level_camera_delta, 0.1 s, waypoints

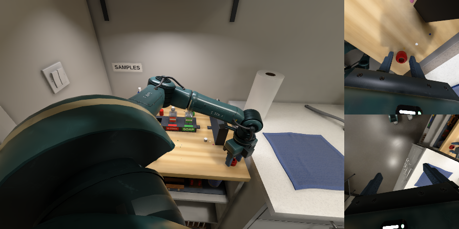R 378 175 3, 0 100 0, -50 0 87, 110. L 246 516 364, -1 100 1, 90 0 43, 44. Base. Head 60 38. Camera 1414, 0 61 79, 100 0 0

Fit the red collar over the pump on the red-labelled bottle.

R500501500 L500505500500501500500 B500500500
